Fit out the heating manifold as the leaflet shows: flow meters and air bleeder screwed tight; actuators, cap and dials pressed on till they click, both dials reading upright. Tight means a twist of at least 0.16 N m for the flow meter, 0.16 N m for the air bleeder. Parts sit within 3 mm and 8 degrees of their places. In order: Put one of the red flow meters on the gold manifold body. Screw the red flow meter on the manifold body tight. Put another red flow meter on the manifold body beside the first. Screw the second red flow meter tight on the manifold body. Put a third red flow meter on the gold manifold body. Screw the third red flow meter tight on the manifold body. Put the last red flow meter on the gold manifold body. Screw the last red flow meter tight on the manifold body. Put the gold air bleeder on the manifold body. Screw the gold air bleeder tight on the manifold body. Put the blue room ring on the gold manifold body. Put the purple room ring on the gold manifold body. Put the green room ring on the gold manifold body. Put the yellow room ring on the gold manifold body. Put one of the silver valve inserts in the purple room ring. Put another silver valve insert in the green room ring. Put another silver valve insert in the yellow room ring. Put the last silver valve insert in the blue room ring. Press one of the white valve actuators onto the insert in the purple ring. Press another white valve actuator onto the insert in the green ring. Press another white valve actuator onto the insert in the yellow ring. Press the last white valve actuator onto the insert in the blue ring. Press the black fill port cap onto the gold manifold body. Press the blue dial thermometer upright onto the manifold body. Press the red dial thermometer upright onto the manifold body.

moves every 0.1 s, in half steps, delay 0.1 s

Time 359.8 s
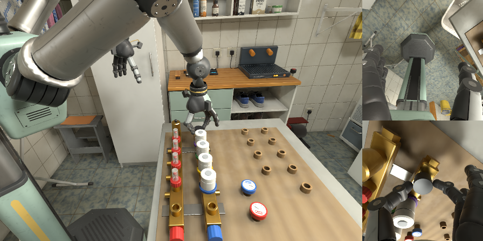C531 R511601396500600500580500560040t500471644i523582643m500529646r477582643e487491335 L439562446500600500571500430126t500576645i523426647m500426647r477426647e372472480

Ri500513491r500512492
Rt500498500i500511492r500510493
Ri500508494r500508494
Rr500506496
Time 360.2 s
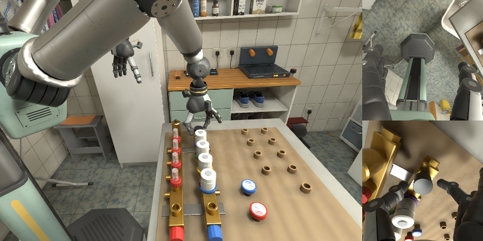C531 R511601396500600500580500560051t500465645i523597634m500534646r477596634e487491335 L439562446500600500571500430126t500576645i523426647m500426647r477426647e372472480

R496496500r500504497
R496492500
R497488499i500501499
R497480499r500501499
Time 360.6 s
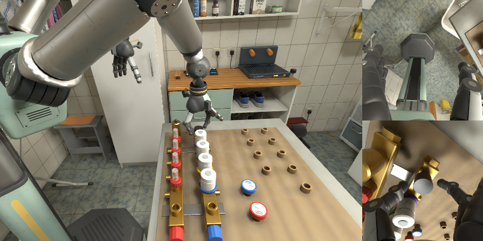C531 R510600396500600500580500560052t500464645i523602630m500534646r477602630e487491335 L439562446500600500571500430126t500576645i523426647m500426647r477426647e372472480

R499470498500498500500r500502498
R502444490500494500500
R509426475500490500500
R524428449500484500500
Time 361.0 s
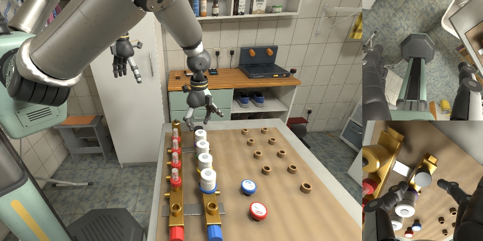C531 R511594396500600500579500562052t500464645i523601630m500534646r477601631e485488332 L439562446500600500571500430126t500576645i523426647m500426647r477426647e372472480

R536446426498478501500
R545470411498474501500
R547490406497474499500
R547506406499476498500
